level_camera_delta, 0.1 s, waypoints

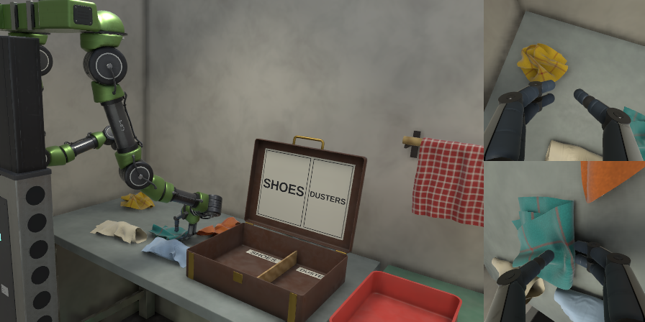R -223 721 1672, -39 88 28, 72 48 -51, 30, tips 0 -24 146, 12 23 147, -12 23 147. L -473 549 1944, 19 88 44, 91 0 -41, 28, tips 0 23 146, 12 -22 146, -12 -22 146. Base. Camera 1532, 1 23 97, 100 -5 0

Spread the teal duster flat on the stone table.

R502494498501500500501t500500500i500501500m500501500 L499500500499500500501t500501500i500500500m500500500 B500500500
